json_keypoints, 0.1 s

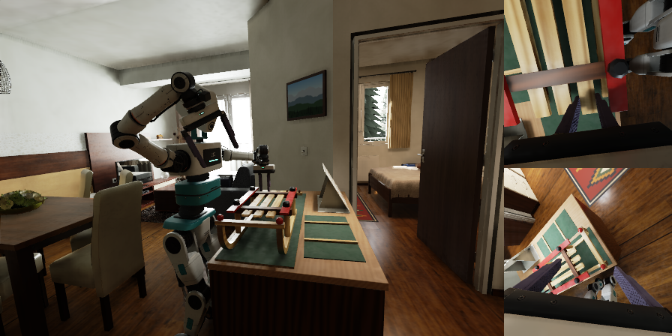R 407 -435 445, 26 32 -91, -60 -69 -41, 128. L 391 188 157, 0 0 -100, -100 -5 0, 35. Base. Camera 772 -1167 504, -32 94 -14, 95 31 -5
{"right": {"points": [375.8, -473.6, 554.2, 451.3, -384.1, 475.7, 363.2, -485.9, 414.3]}, "left": {"points": [391.1, 188.2, 276.8, 363.8, 186.4, 156.7, 419.1, 189.2, 156.9]}, "base": [0.0, 0.0, 0.000]}

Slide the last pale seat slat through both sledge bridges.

{"right": {"points": [375.3, -473.8, 554.3, 450.9, -384.2, 475.9, 362.8, -486.0, 414.4]}, "left": {"points": [390.6, 187.7, 277.6, 380.6, 185.6, 157.6, 400.8, 186.5, 157.6]}}
